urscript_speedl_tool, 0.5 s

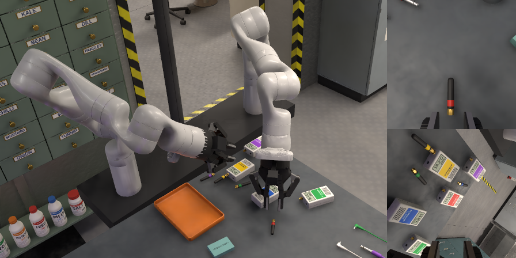R 14 781 929, 57 67 48, 10 -64 76, 24. L 125 900 853, -8 93 -37, -98 0 21, 24. Camera 971, -6 60 80, 100 10 0

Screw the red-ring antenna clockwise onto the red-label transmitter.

speedl(in_tool([0.000, 0.000, 0.001, -0.01, 0.00, -0.84]), a=5) # right
rq_move(184) # right
speedl(in_tool([-0.002, -0.003, 0.070, -0.01, 0.00, 0.02]), a=5) # left
rq_move(182) # left
